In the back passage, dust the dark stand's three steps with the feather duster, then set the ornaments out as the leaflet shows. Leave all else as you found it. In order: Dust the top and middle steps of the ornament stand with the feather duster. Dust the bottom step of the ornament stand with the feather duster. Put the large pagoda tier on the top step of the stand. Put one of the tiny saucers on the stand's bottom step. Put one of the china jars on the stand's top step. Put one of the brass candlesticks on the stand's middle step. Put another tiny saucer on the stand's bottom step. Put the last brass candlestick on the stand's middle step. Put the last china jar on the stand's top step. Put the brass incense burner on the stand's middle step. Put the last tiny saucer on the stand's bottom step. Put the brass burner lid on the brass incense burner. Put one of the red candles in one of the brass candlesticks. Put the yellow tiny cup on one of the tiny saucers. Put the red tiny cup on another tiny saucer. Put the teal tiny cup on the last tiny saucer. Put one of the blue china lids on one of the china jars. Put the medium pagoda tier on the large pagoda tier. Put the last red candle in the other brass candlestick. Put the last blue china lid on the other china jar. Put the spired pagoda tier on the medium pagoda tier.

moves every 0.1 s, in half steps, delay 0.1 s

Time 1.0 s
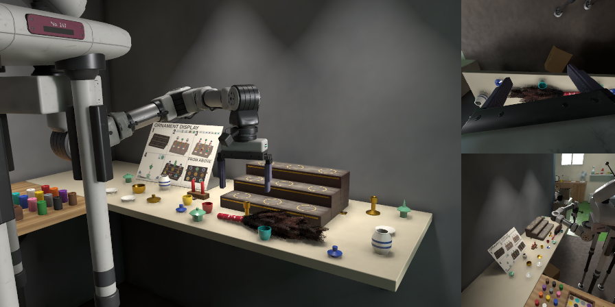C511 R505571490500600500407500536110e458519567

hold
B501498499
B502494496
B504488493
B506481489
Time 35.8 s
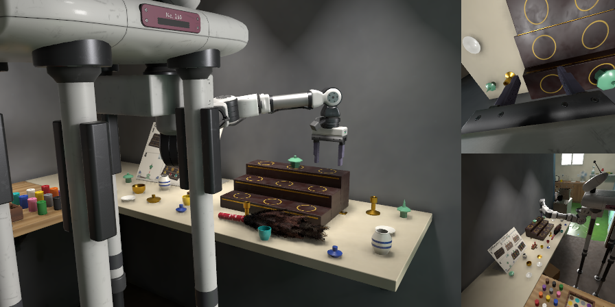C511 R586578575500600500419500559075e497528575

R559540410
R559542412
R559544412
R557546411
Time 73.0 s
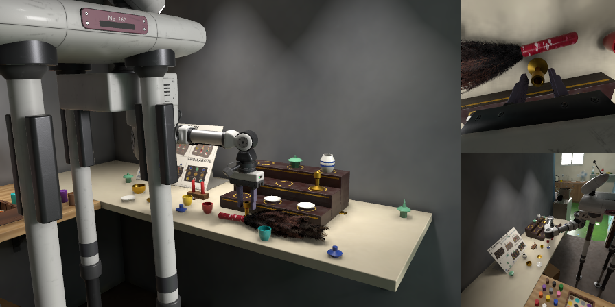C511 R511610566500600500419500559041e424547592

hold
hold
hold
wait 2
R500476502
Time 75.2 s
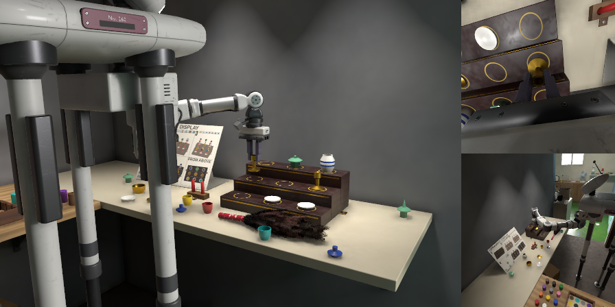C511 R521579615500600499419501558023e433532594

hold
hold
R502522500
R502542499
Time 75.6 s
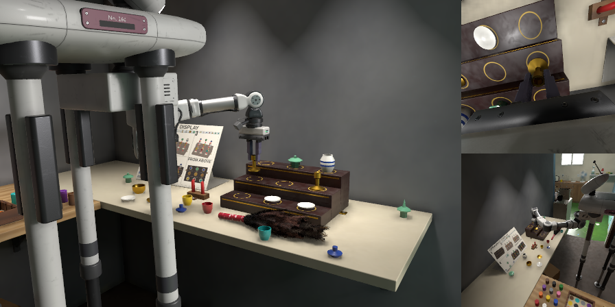C511 R521579615500600500419500558023e433532594

R500542498
R500530500500500500514
R500516500
R500506500
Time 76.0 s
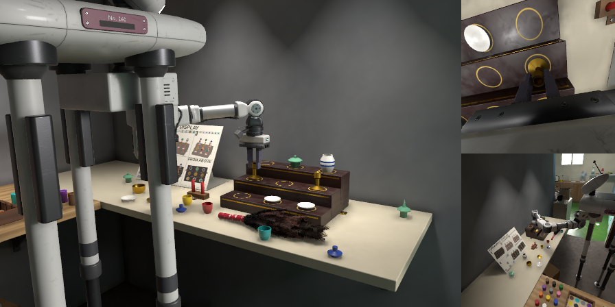C511 R521588615500600500419500558023e433536594

hold
R500500500
hold
hold
R500476500
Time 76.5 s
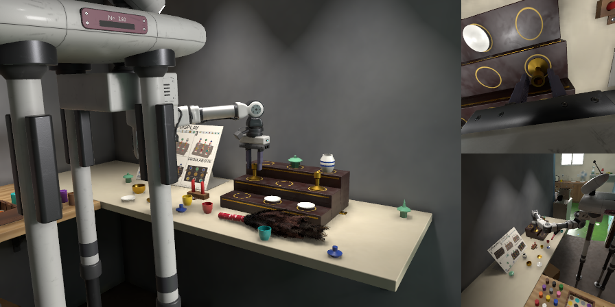C511 R521588615500600500419500558037e433536594

R496452501500500500532
R472448512500496500500
R446462526500492500500
R422482538500488500500
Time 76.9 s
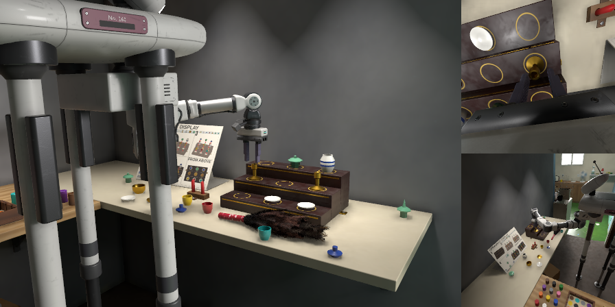C511 R515579617500600500417500556037e429531593

R406500545500486500500
R400516547500486500500e423516479
R402522548500484500500e429524478
R402526548500484500500
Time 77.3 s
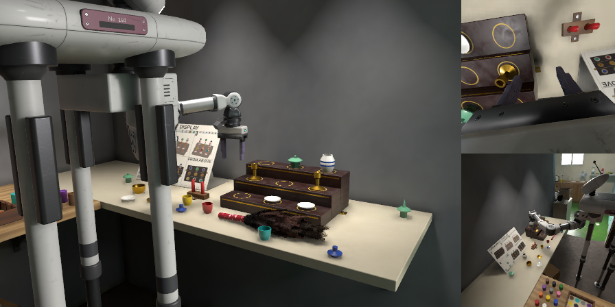C511 R495581627501600500412501547069e414534589

R402528548500484500500
R402530548500484502500
R404530548500484502500
R404530548500482500500
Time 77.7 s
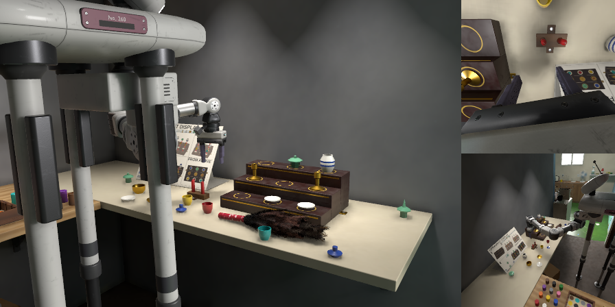C511 R477586636500600500407501538069e404536585

R402530548500482500500
R402528546500484500500
R402528546502484500500
R404526548502484500500
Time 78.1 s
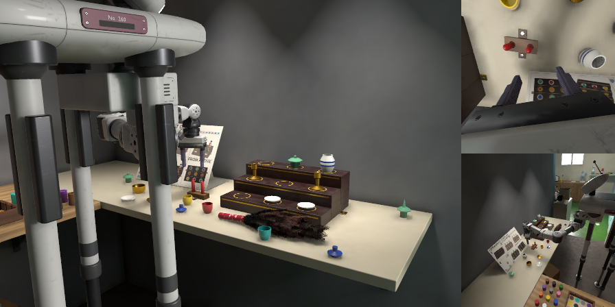C511 R454593647501600500403501524069e394540578

R402524548500484502500
R402522548500486500500
R404518546502488500500
R421510538502490500500
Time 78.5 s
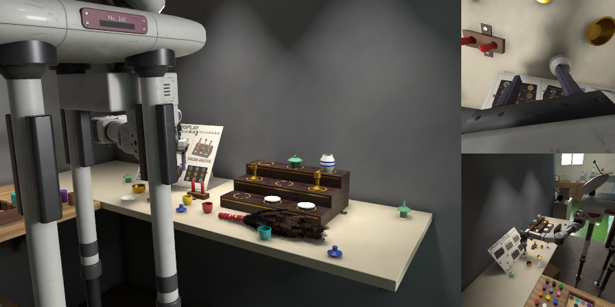C511 R433598657501600500401501514069e391542576

R441504529500492502500
R469502515
R490500506
hold
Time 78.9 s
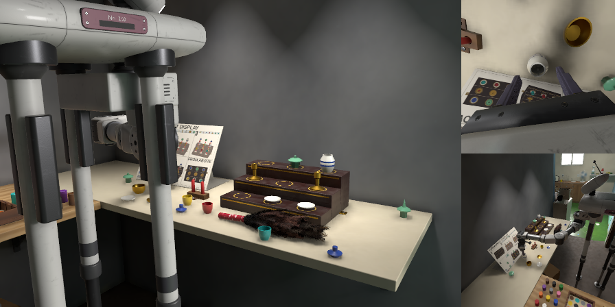C511 R425598661500600500401501511069e392541577

hold
R502522500
R502544500
R502558500e501538496
R502558500e502536499
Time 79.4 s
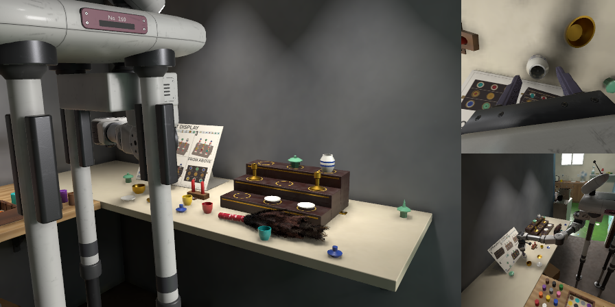C511 R425604661500600500401500511069e392546577

R502550500
R502538500500500500460
R500522498500500500460
R500510498502500500460
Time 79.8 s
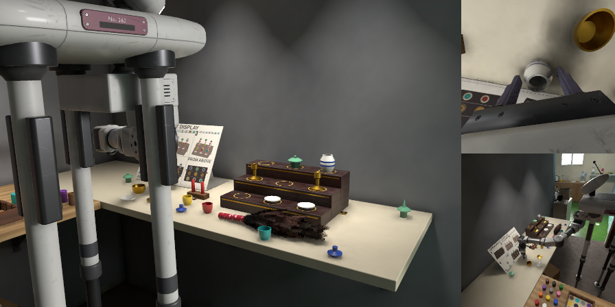C511 R425614661500600500401500510069e393550577

hold
R500500500500500500460
R500500502498500500460
R500500500500500500490
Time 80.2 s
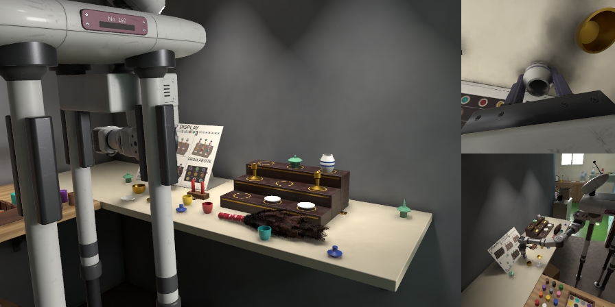C511 R425615661500600500401500510049e393550577

R500500500500500500490
R498500500500500500490
hold
hold
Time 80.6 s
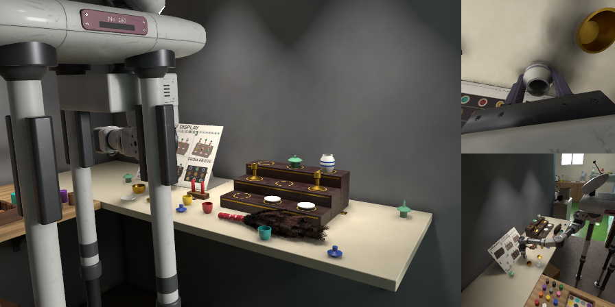C511 R425615661500600500401500510049e392550577

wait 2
R502474499
R509448498500504500500
R529424493500508500500
R550416488500510500500
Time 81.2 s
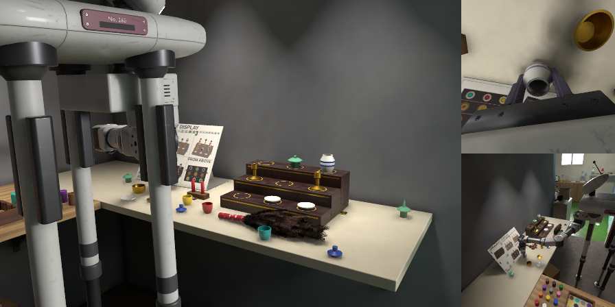C511 R426608660500600500401500512049e392545577

R570420482500510500500
R581430479500512500500
R588440477500512500500
R593448476498514500500
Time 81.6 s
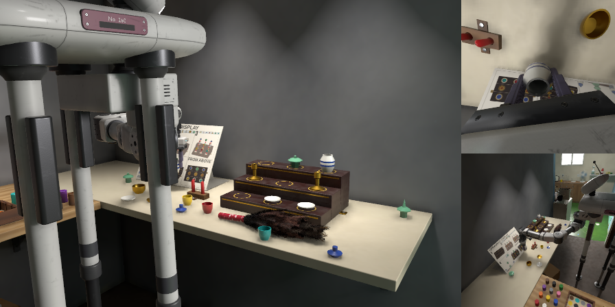C511 R442591657500600501402500520049e396538579

R597454475498514500500
R601458476500514498500
R601462476500514498500
R601466474500514500500
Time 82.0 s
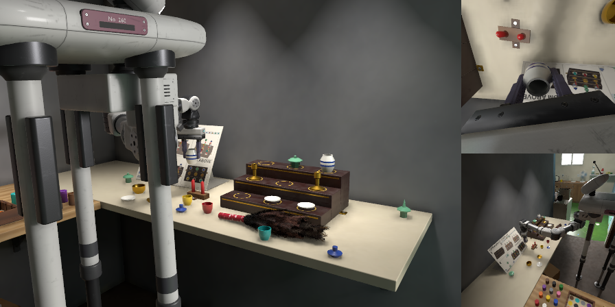C511 R462582651500600501405500530049e404533584

R601468474500514500500e554488524
R603470474500516500500e558492523
R604476472500516500500
R606478473500514500500
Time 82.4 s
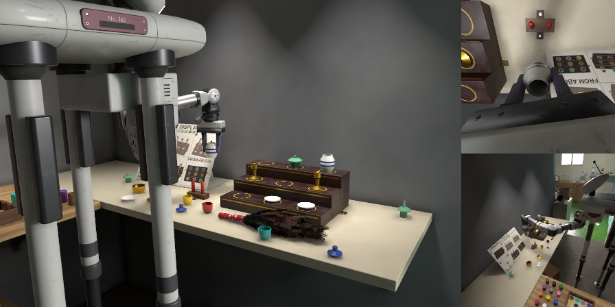C511 R484575646500600500409500541049e417530589

R606480473500514500500
R605480475500514498500
R606484473500512498500
R606488473500512500500
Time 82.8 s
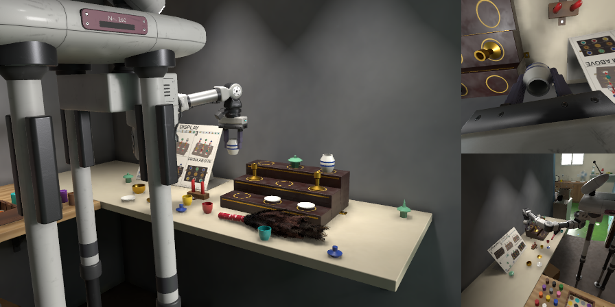C511 R507571640501600500413500550049e433528593

R606494473500512500500
R601498474500512500500
R583504479500508498500
R560510484500506498500
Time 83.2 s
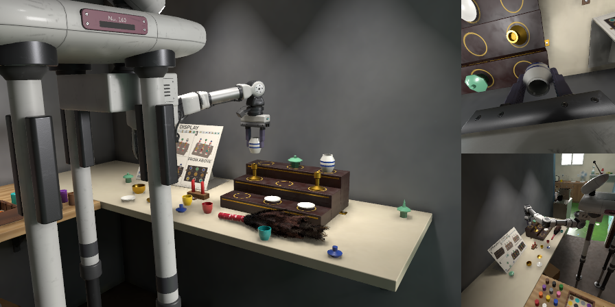C511 R528570635500600500418500557049e451527594

R531510493
R509504498
hold
hold
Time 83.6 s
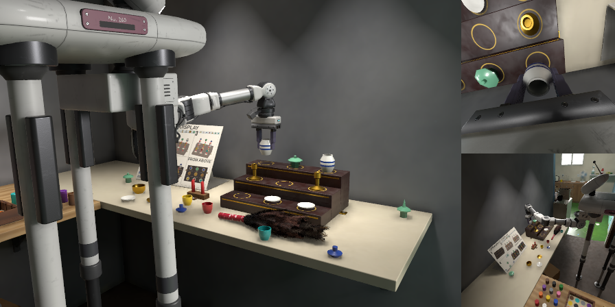C511 R534572633501600500419501558049e453527594

R500514500
R502530500
R500538500
R500534498
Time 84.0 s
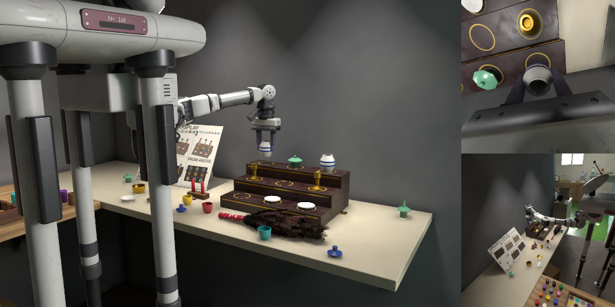C511 R534576633501600500419501558049e453530594

R500524498
R500516500501500502514
R500510502
R500506500500500500500
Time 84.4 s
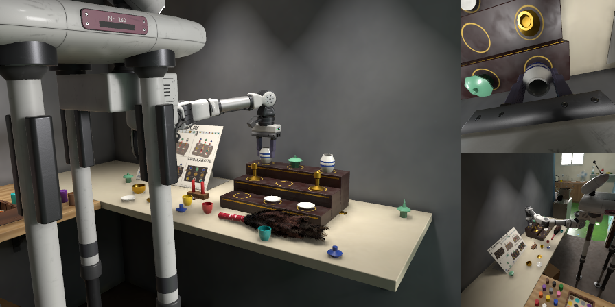C511 R534580633500600500419500558049e453532594

hold
hold
hold
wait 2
R500472500
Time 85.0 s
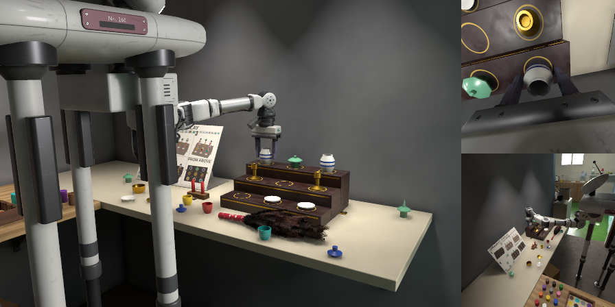C511 R534581633500600500419500558063e453532594

R498444500500500500510
R487424501500498500500
R472424503500494500500
R438450509500490500500
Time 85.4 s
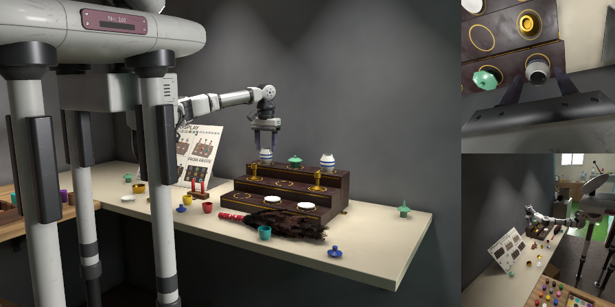C511 R533569633501600500418500558063e452525593

R408482514500488500500
R391510516498486500500
R389524516498486500500
R391536514500486500500
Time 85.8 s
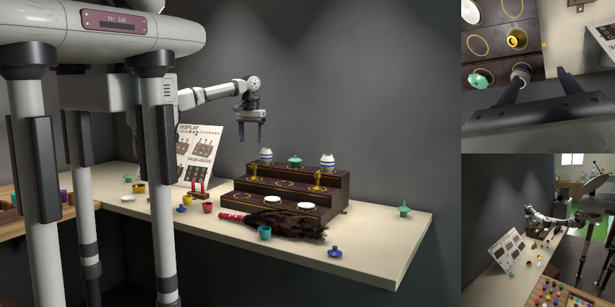C511 R516565636501600500414501551073e438524593

R393540515500484502500
R391542514500482502500e414528481
R393542515500482500500e417532477
R393544515500484500500
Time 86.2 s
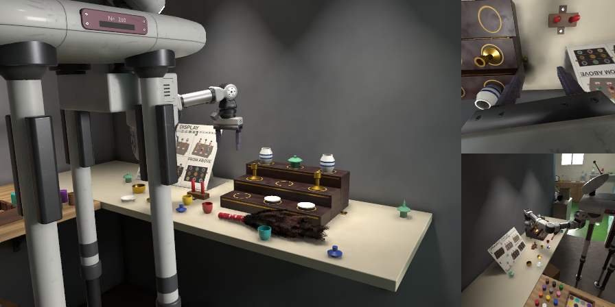C511 R490575639500600500408500539073e413531588

R395544515498484500500
R395544515498482500500
R396546513500482502500
R394546513500482502500
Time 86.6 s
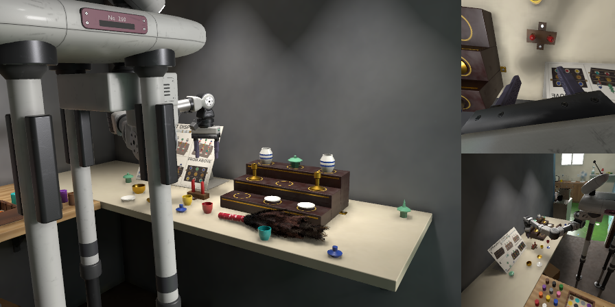C511 R468584642501600500404501527073e399536581

R395544515500484500500
R393544515500484500500
R393542515500482500500
R393540515500482500500
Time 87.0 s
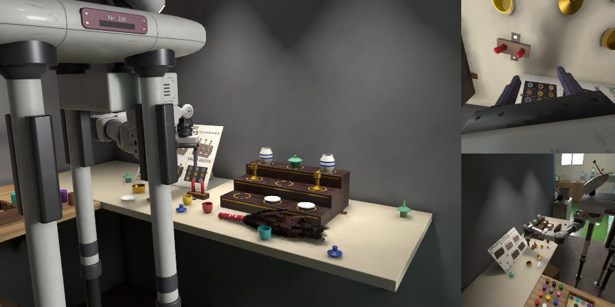C511 R445594645501600500401501515073e387541573

R393540515500484500500
R391538514500486502500
R391534514500486502500
R389528516500486500500e477516476
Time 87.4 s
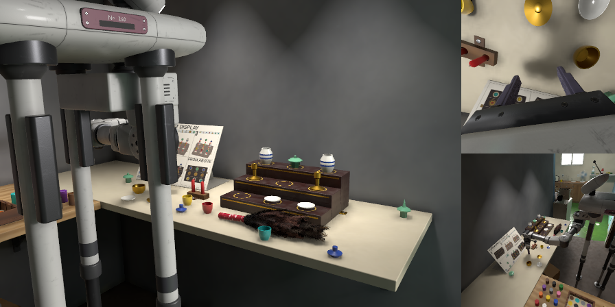C511 R426601647501600500400501505073e382544568

R393522515500486500500e481518477
R410514513502488500500
R434508510501492502500
R464504505
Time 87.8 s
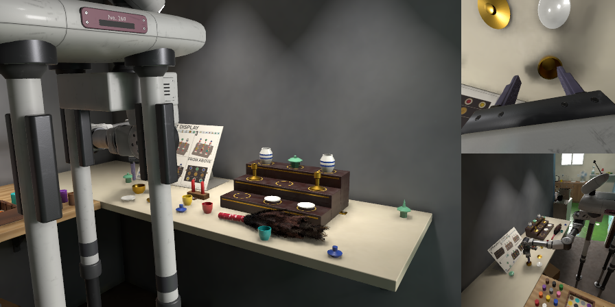C511 R404606650501600500400501495073e378547563

R487500501
R498498500500500500500
hold
R502504500
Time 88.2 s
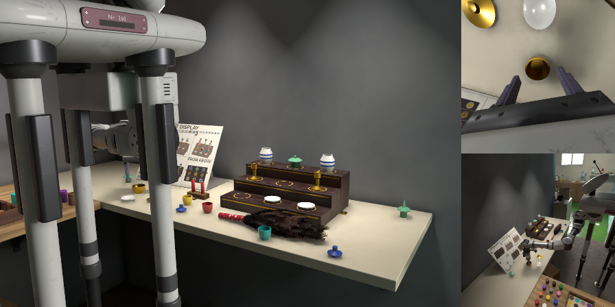C511 R399606651500600500400500493073e377546563

R502526500
R502546500
R500550500
R500544500500500500460
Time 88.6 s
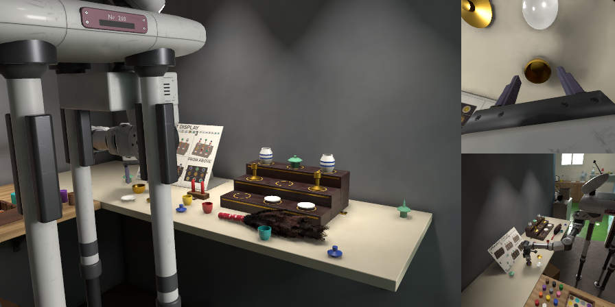C511 R399612651501600500400501493073e378550563

R500526500500500500460
R500510500500500500460
R500502500
hold
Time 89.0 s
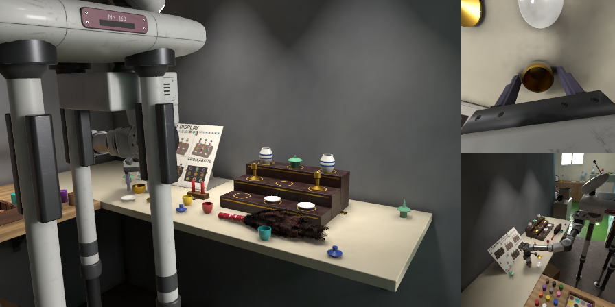C511 R399617651500600500400500493065e378552563

R500500500500500500460
R500500500500500500490
R500500500500500500490
R500500500500500500490
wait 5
R499484496
R497468487500502500500
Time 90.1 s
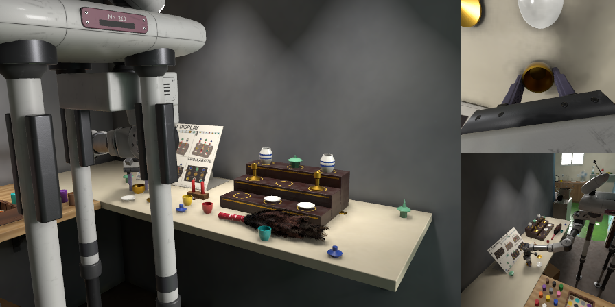C511 R399616651500600500400500493055e378551563

R506446468500504500500
R522434452500508500500
R545436443500510500500
R566446440498512500500
